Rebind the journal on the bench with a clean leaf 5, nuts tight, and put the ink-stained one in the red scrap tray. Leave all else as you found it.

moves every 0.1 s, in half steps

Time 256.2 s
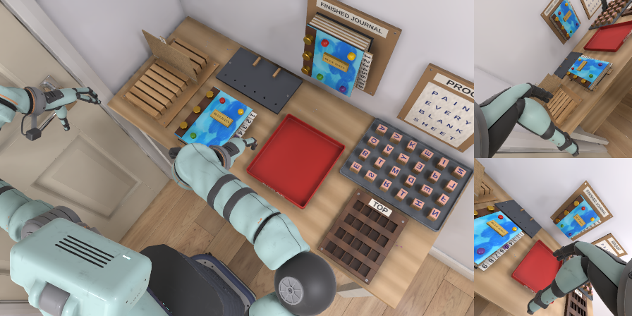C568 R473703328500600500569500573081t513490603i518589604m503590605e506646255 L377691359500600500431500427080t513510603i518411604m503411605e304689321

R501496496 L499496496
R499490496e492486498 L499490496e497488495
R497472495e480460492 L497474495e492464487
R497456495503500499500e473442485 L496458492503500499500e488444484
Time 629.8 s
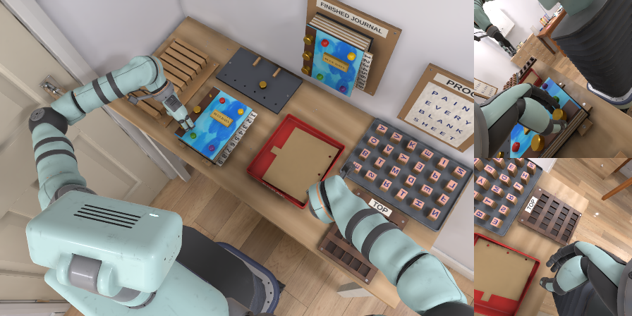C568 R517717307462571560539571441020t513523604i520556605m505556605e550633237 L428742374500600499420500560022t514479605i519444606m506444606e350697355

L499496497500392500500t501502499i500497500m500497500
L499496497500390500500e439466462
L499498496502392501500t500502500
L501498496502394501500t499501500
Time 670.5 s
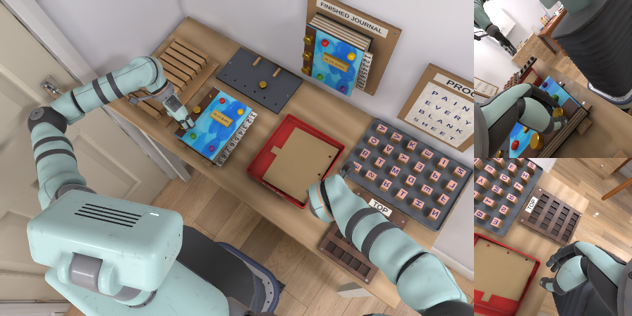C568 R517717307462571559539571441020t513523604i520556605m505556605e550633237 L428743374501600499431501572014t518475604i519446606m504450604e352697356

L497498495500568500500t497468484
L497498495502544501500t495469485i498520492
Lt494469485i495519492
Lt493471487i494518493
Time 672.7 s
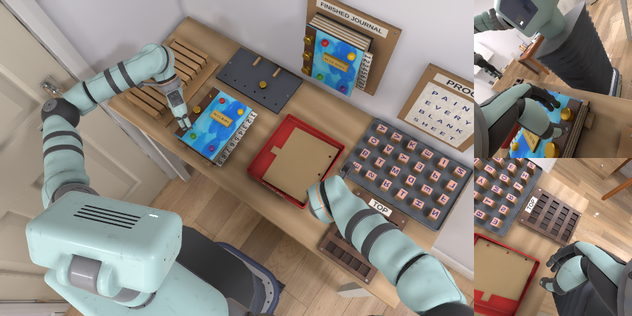C568 R517717307462571560539571441020t513523604i520556605m505556605e550633237 L429738375500600499456501590034t513484604i520437605m505438605e361695361

L561484559500464500500
L561488559502462501500
L560490557502462501500
L559490552503462499500
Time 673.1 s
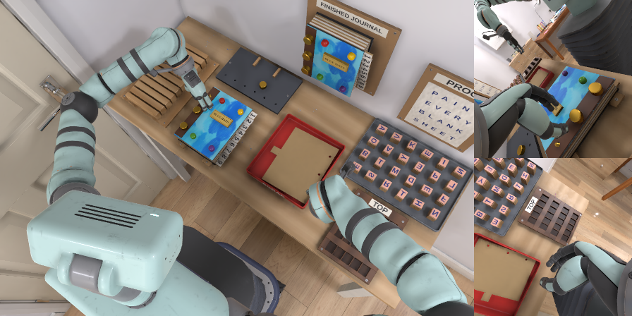C568 R517717307462571559539571441020t513523604i520556605m505556605e550633237 L444735390500600499431501572034t513484604i520437605m505438605e373695365

L558492550503460499500
L556494549503460499500
L555496546502462501500
L554498542502462501500
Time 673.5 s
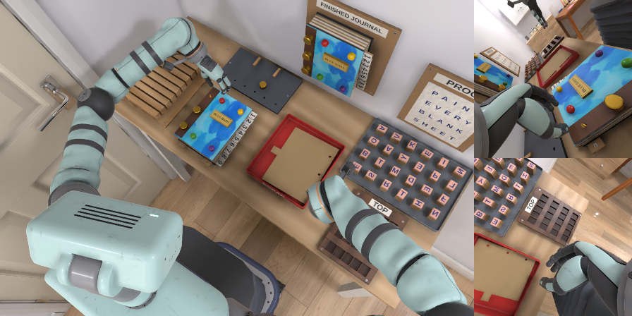C568 R517717307462571560539571441020t513523604i520556605m505556605e550633237 L456734401500600499413501549034t513484604i520437605m505438605e384695367

L553500538503462499500
L554504534503462499500
L559512527503462499500
L565520518503460499500
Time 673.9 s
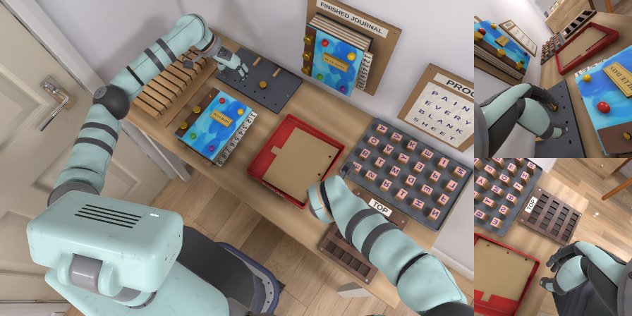C568 R517717307462571560539571441020t513523604i520556605m505556605e550633237 L469736409500600499403501523034t513484604i520437605m505438605e394695367

L570526511502460501500
L570532505502462501500
L565534499503466499500
L556530496503470499500
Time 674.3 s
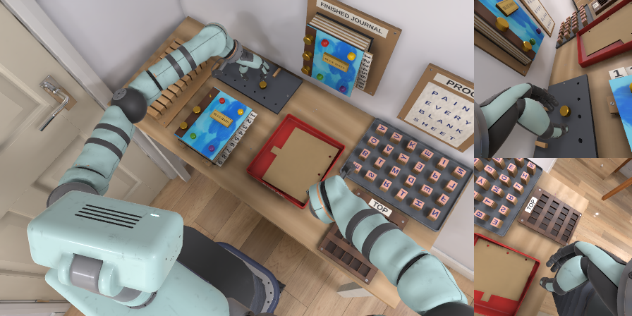C568 R517717307462571560539571441020t513523604i520556605m505556605e550633237 L484743411500600499400500495034t513484604i520437605m505438605e405697365

L533518496503480499500
L509504497
hold
hold
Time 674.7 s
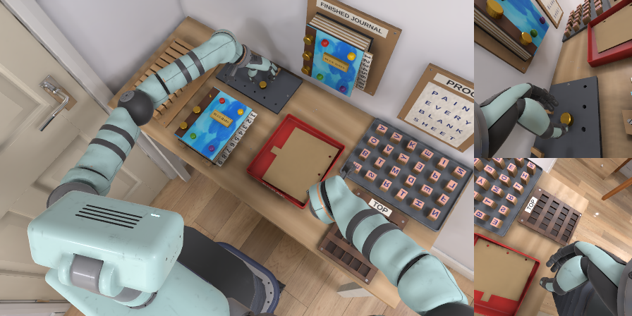C568 R517717307462571560539571441020t513523604i520556605m505556605e550633237 L488746411501600500401501486034t513484604i520437605m505438605e408697364

hold
hold
L499520496
L498540493t500497500i500503500m500502500
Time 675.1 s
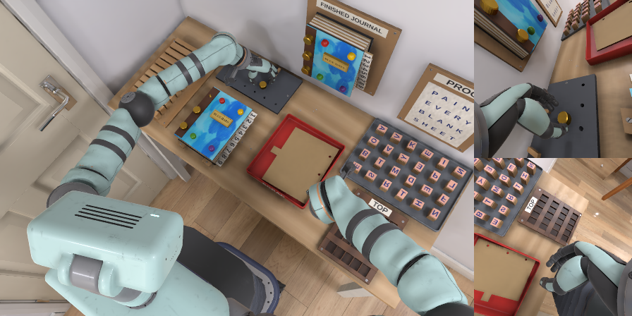C568 R517717307462571560539571441020t513523604i520556605m505556605e550633237 L488749411501600500401501486034t513484604i520437605m505438605e408698363

L497528495t500495500i500505500m500504500
Lm500504500
Lt500496500i500505500m500504500
Lt500496500i500505500m500504500
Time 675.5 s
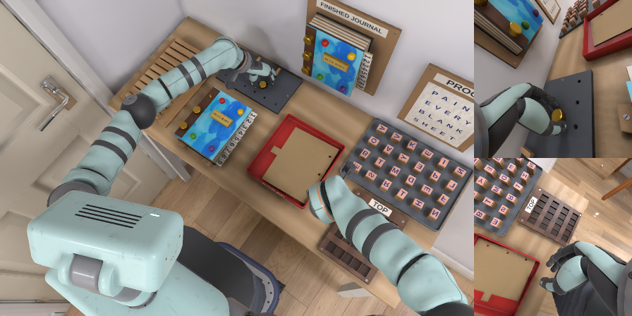C568 R517717307462571560539571441020t513523604i520556605m505556605e550633237 L488752411501600500401501486023t513479604i520443605m505442605e409700363

Lt500496500i500505500m500504500
Lt499496500i500505500m500504500
Lt499501500i500501500m500505500
Lt500497499i500501499m500501499
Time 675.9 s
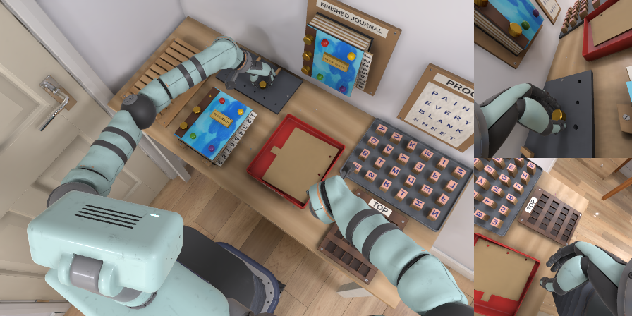C568 R517717307462571560539571441020t513523604i520556605m505556605e550633237 L488752411501600500401501486020t513479605i520446606m505446605e409700363

Lt501491498i499503499m500502499
Lt502486496i499505498m500503498
Lt501490498i499504499m500503499
Li499505499m500504499
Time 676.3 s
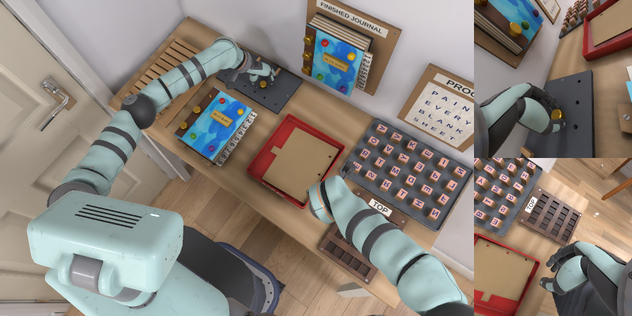C568 R517717307462571560539571441020t513523604i520556605m505556605e550633237 L488752411501600500401501486017t513476604i520447605m505445605e409700363

L499488497m500505498
L499476497
L499458497
L497448497
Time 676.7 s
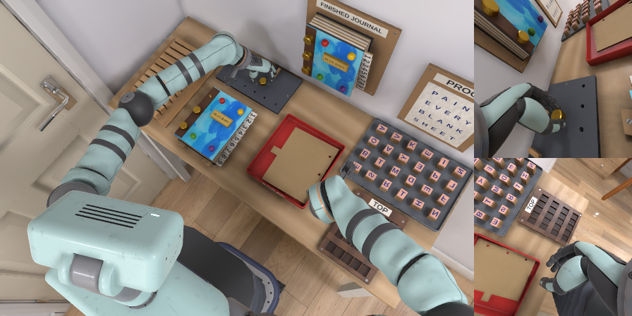C568 R517717307462571560539571441020t513523604i520556605m505556605e550633237 L488746411501600500401501486017t513476605i520447605m505446605e408698364

L497464497
L499484497
Lt501489497i500505499
hold
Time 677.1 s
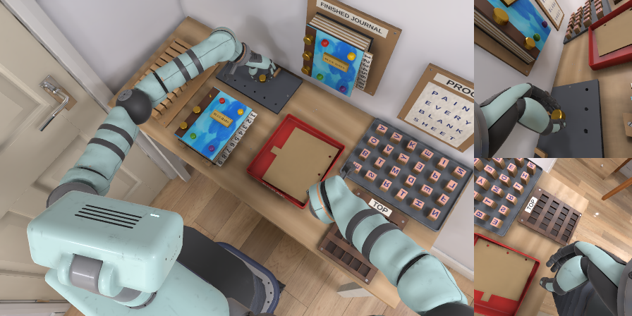C568 R517717307462571560539571441020t513523604i520556605m505556605e550633237 L488743411501600500401501486017t513476604i520447605m505445605e407696364

L495494496500498500500
L485486495500486500500i499505498e476488509
L475476492500472500500
L470472489500464500500t501489497m500505498
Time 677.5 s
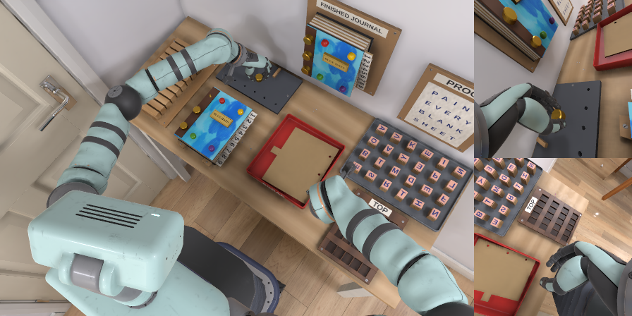C568 R517717307462571560539571441020t513523604i520556605m505556605e550633237 L485740410500600500404501472017t513476604i520447605m505445605e401694366

L470474489500464500500t501487496i499506498m500506498
L469476490498466499500
L471478491498464499500
L472480489500464500500
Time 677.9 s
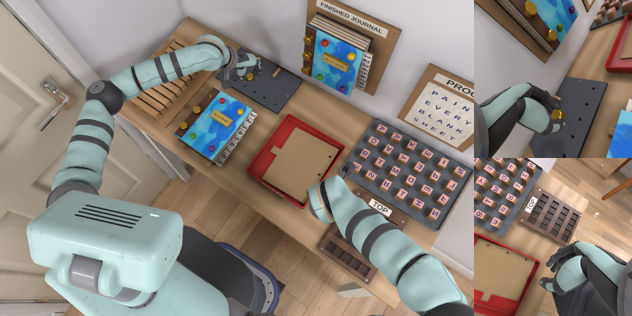C568 R517717307462571560539571441020t513523604i520556605m505556605e550633237 L479735408501600500415501447016t513476604i520447605m506445605e391690368

L470480489500464500500
L469484490497464501500
L469486490497466501500
L469488490500466500500
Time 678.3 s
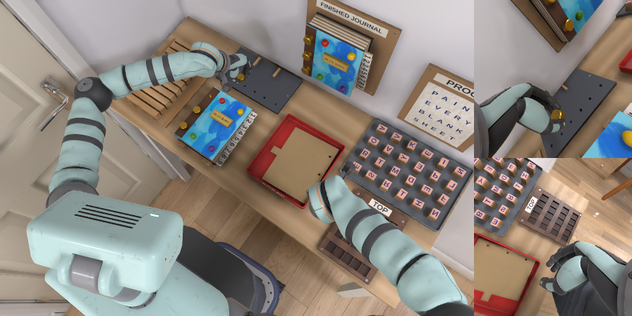C568 R517717307462571560539571441020t513523604i520556605m505556605e550633237 L472732406500600500433500426016t513475604i520447605m506445605e385686368

L468490490500464500500
L468494490500464500500
L468496490500464500500
L470498489499464502500
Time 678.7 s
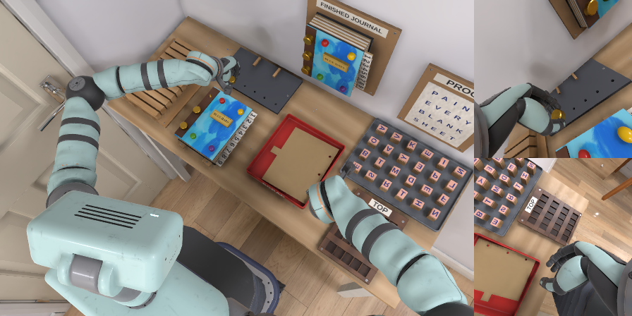C568 R517717307462571560539571441020t513523604i520556605m505556605e550633237 L465732404501600500456501410016t513475604i520447605m506445605e381684368

L468498490499464502500
L468498490500464500500
L468498488500466500500
L466500489500466500500
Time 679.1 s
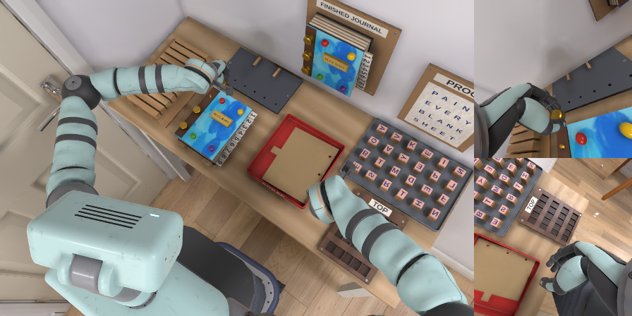C568 R517717307462571560539571441020t513523604i520556605m505556605e550633237 L458732402500600500481501402016t513475604i520447605m506445605e379682368

L466502489500464500500
L466504489499464502500
L466506489499464502500
L468508490500464500500
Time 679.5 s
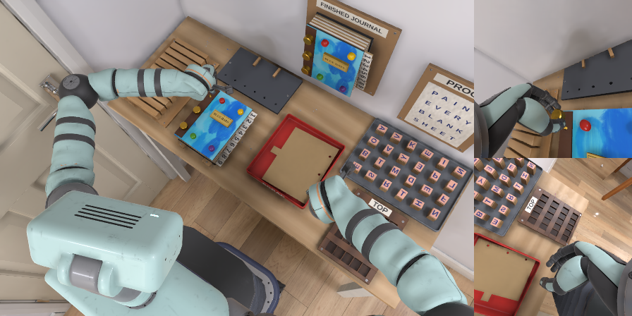C568 R517717307462571560539571441020t513523604i520556605m505556605e550633237 L450734400500600500509500400016t513475604i520447605m506445605e378681368

L469510490500468500500
L482504492500482500500
L493498496
L499496497499498502500
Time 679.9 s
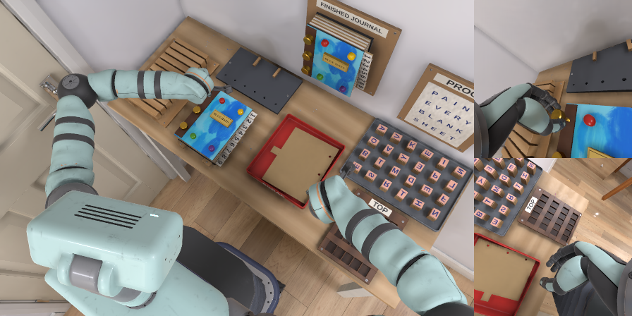C568 R517717307462571560539571441020t513523604i520556605m505556605e550633237 L447736399500600500520500402016t513475604i520447605m506445605e377681368

hold
hold
hold
Le498518499
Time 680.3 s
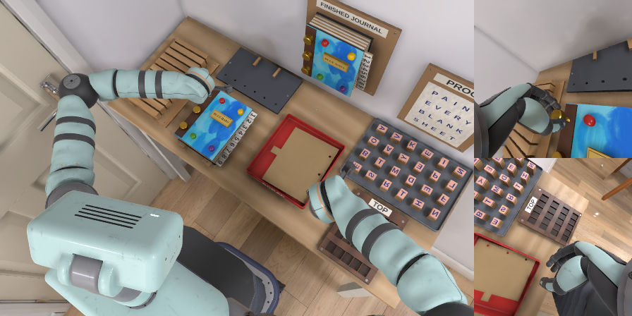C568 R517717307462571560539571441020t513523604i520556605m505556605e550633237 L447735399500600500521500402016t513475604i520447605m506445605e378681368

Le497544497
Le498558493
Le500560492
Le503558490
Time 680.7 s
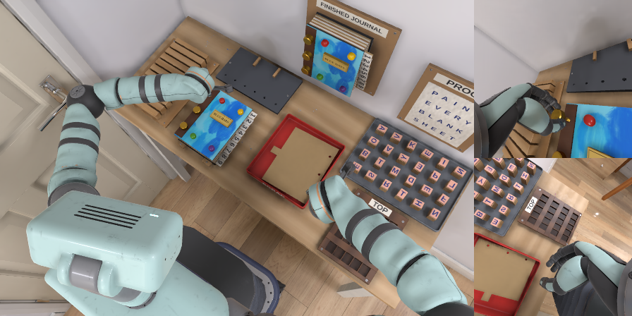C568 R517717307462571560539571441020t513523604i520556605m505556605e550633237 L447736399500600500521500402016t513475604i520447605m506445605e377691367

Lt502488496m499507497
hold
L499498497
hold
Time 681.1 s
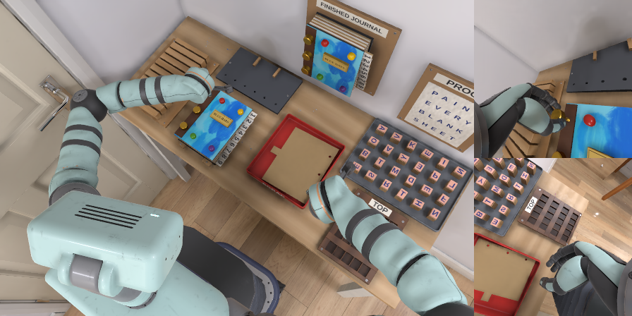C568 R517717307462571560539571441020t513523604i520556605m505556605e550633237 L447736399500600500521500402016t514476604i520447605m505446605e377695366

hold
L501508498
L503520499501502498500
L501518498
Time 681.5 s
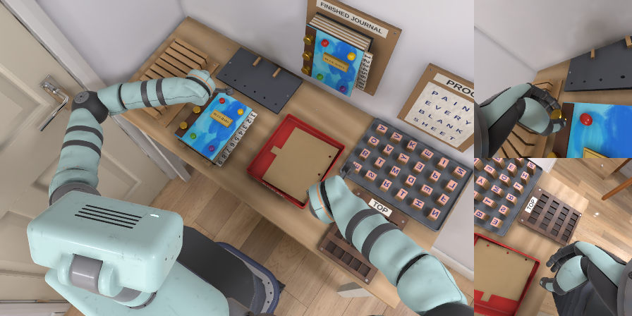C568 R517717307462571560539571441020t513523604i520556605m505556605e550633237 L448739399500600500520500402016t514476604i520447605m505446604e377697365

L499510497
L499508497
L499506497
L499502497
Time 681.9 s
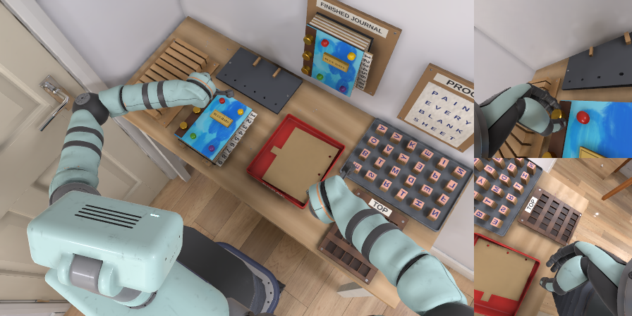C568 R517717307462571560539571441020t513523604i520556605m505556605e550633237 L448741399500600500520500402016t514476604i520447605m505446604e377698365

L499500497
L499500497
L499500497500508500500t500488497m500506498
L499500497498546499500
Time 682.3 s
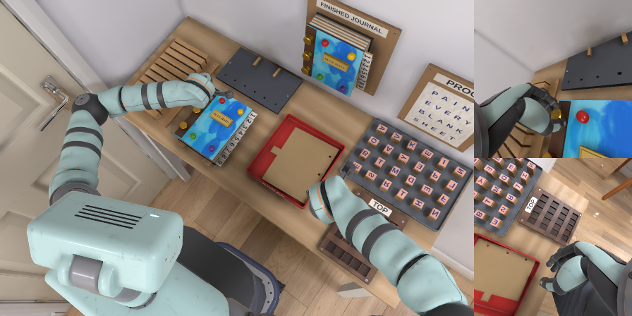C568 R517717307462571560539571441020t513523604i520556605m505556605e550633237 L448741399500600500513500401016t514475604i520447605m505446604e377699365

L499500497498586499500
L499500497500606500500
L499500497500610500500
L499500497500610500500
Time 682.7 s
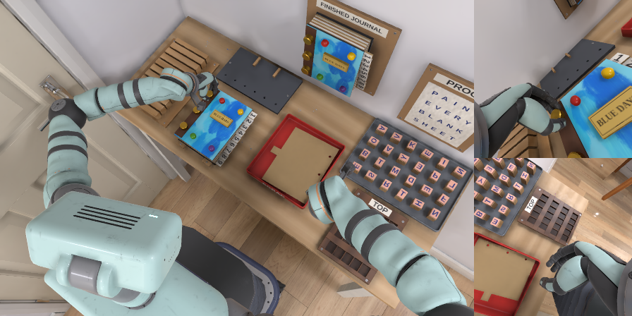C568 R517717307462571560539571441020t513523604i520556605m505556605e550633237 L447742399499600499439499421016t514475604i520448605m505446604e363697361

L499500497501610498500
L498500499499610497500
L500498500499610497500t499488496
L500498500501610498500
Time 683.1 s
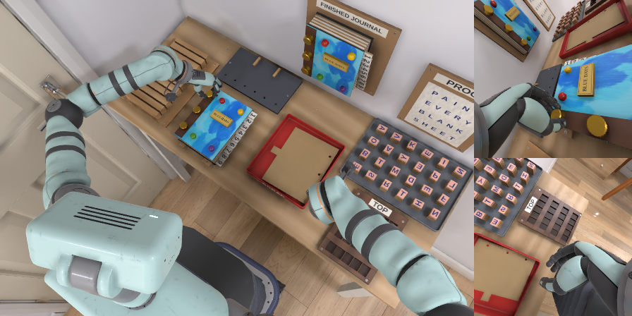C568 R517717307462571560539571441020t513523604i520556605m505556605e550633237 L447741399499600500400499491016t515476604i520448605m505446604e361696361

L500498500501610498500
L503498499498610499500
L503498499498610499500
L503498499500610500500
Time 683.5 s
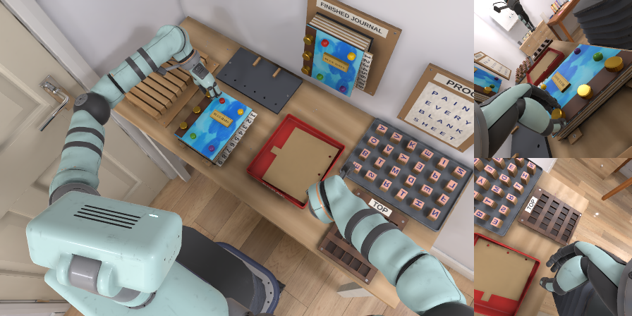C568 R517717307462571560539571441020t513523604i520556605m505556605e550633237 L447742399499600499426500567016t515476604i520447605m505447604e378698365

L503498497500602500500t497487497m500504499
L503498497500564500500
L501498496502524501500
hold
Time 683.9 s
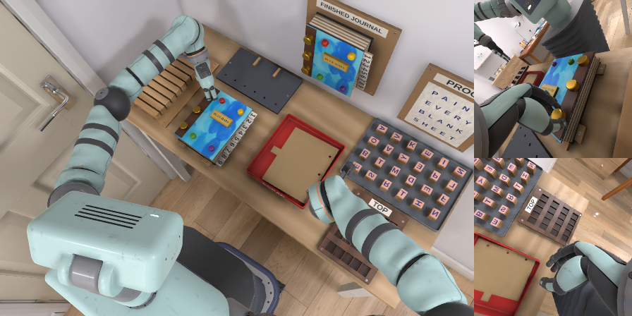C568 R517717307462571560539571441020t513523604i520556605m505556605e550633237 L447742399499600500457500590016t514476605i520447605m505447604e393696367

hold
L503498497500502500500t499490497i499505499m500503499
L503498497500500500500t500497499i500502499m500501499
L503498497500486500500t500501500i500499500m500499500
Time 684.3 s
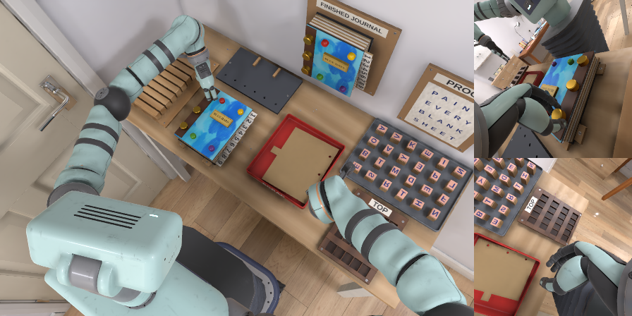C568 R517717307462571560539571441020t513523604i520556605m505556605e550633237 L447742399499600500456499590017t514477605i521447605m505446604e393696367

L501496496500472500500t500501500
L501496498500464500500t500501500i500498500m500498500
L501496498501464498500t500501500i500497500m500497500
L499496497501464498500t500502500i500497500m500497500
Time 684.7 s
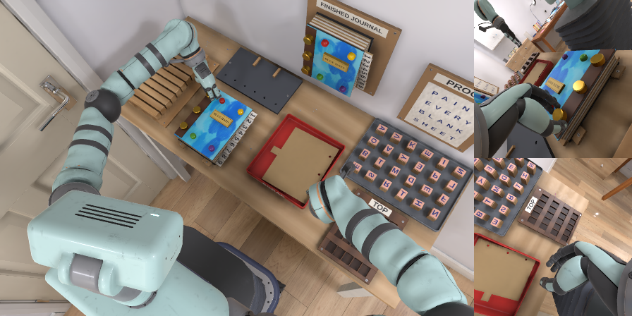C568 R517717307462571560539571441020t513523604i520556605m505556605e550633237 L448741399499600500434499575023t514480605i521444605m505444604e386697366

L499496496500458500500t500502500
L499496497500432500500
L499496497500406500500i500499500m500499500
L497496497501394498500t499500500
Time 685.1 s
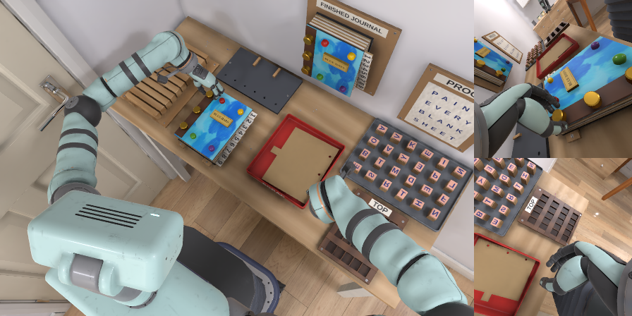C568 R517717307462571560539571441020t513523604i520556605m505556605e550633237 L448741399498600500404498527026t514481605i521442605m505442604e372699364

L497496497501392498500i499499500m500499501
L499498497501392498500
L501498498501392498500
L501496496501392498500i500499500
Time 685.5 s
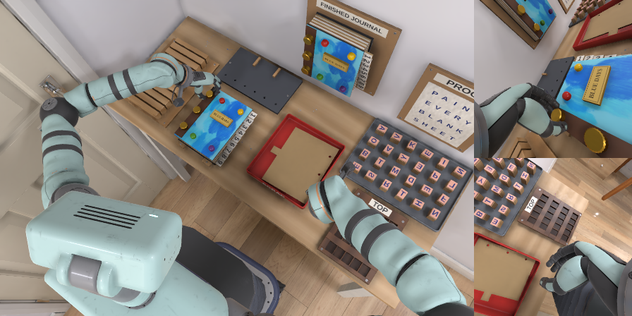C568 R517717307462571560539571441020t513523604i520556605m505556605e550633237 L447741399499600499415499447027t513481605i520442605m505441605e359694361

L501496498501390498500
L500496500501390498500
L500496500502390501500t500496500i500502500m501503500
L500496500501390503500t500494500i500505500m501505500
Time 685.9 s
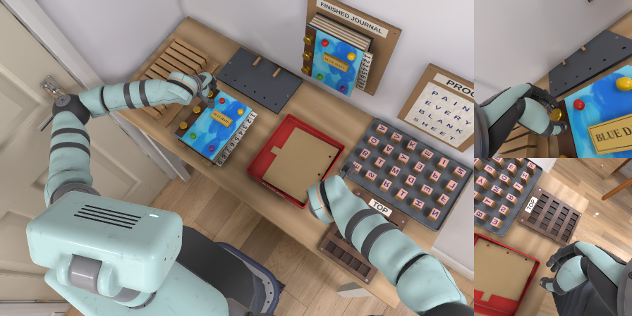C568 R517717307462571560539571441020t513523604i520556605m505556605e550633237 L447741399501600499482499402024t513479605i520442605m505443606e366695363

L500496500501406503500t500494500m500505500
L501496498502482501500i500504500m500500499
L499498497499564502500t501487496i499504499m499506497
L495498496499600502500t502477491i499509497m499512495
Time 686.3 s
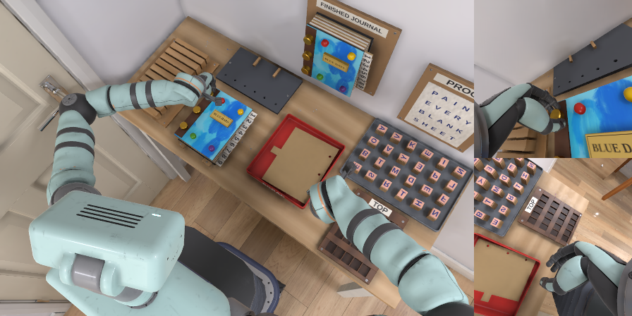C568 R517717307462571560539571441020t513523604i520556605m505556605e550633237 L448741398500600499477499403017t514475604i520446605m505444605e369696364

L496496499500608500500t502476489i498510496m499514494
L498496499500610500500t501478491i499511496m500515494
L499496502501610498500t499480493m500514495
L499496502499610497500t499480492
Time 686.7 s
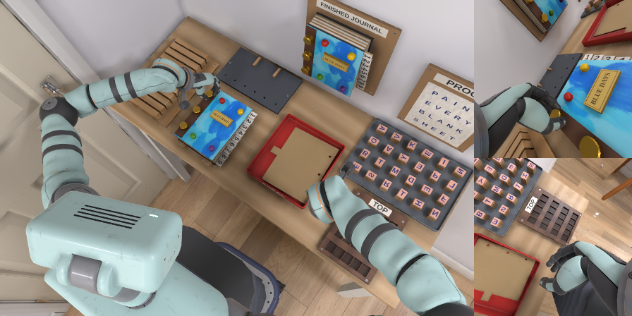C568 R517717307462571560539571441020t513523604i520556605m505556605e550633237 L447742398499600499412499452014t515474604i520448604m505445605e359694361

L499496502498608499500i498507498m500512495
L499496502499608497500t498482493i498505498m501510496
L502496501499610497500t497485495i499504499m501508497
L502496501499610497500t497487496
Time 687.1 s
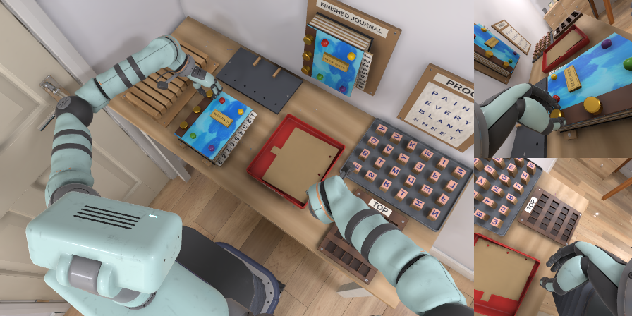C568 R517717307462571560539571441020t513523604i520556605m505556605e550633237 L447742399499600500405499532015t515475604i520447605m506445605e367697363

L503496499498610499500t496487496i499504499
L503494497500610500500i499504499m499508497
L505494497500604500500t497490497i499503499m500506498
L505494497500566500500t499496499i500501500m500502499
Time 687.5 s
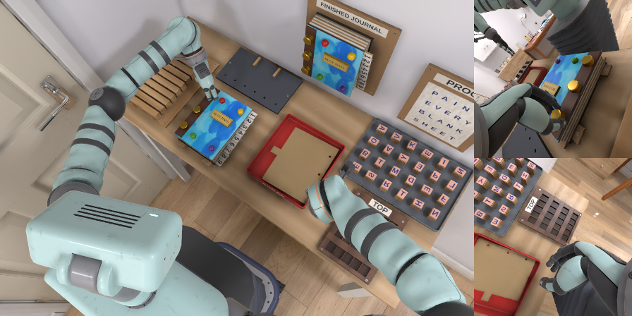C568 R517717307462571559539571441020t513523604i520556605m505556605e550633237 L447742399499600500453500588017t515476605i520447605m506445605e390696367

L505494497500524500500t501500500i500499500m500499500
L504494495500506500500t500501500i500499500m500498500
Lt500501500i500498500m500498500
L501496496t499501500i500498500m500497500
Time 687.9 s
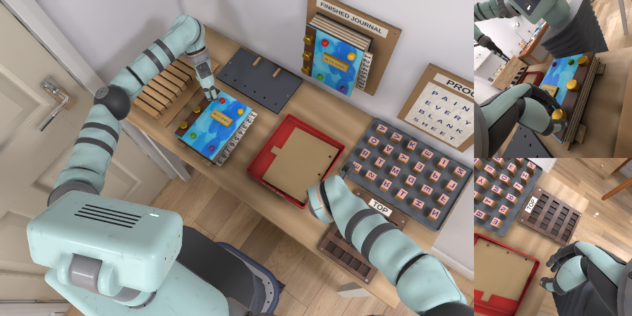C568 R517717307462571560539571441020t513523604i520556605m505556605e550633237 L447741399499600500458499591021t516478605i520445605m506444605e393695367

Lt499502499i500497500m500497500
Li500498500
L499496496500492500500i500499500
L499496497500454500500
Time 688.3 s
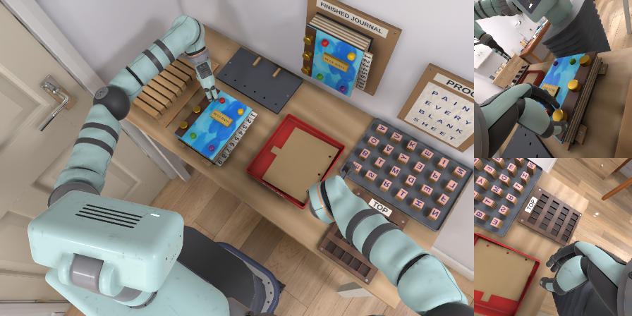C568 R517717307462571560539571441020t513523604i520556605m505556605e550633237 L448741399499600500451499587026t515481604i520443605m506441605e393695367

L496496499500414500500
L494498498501396498500t500499500
L496498499501390498500t500500501
L498496499501390498500t499500500i500499500
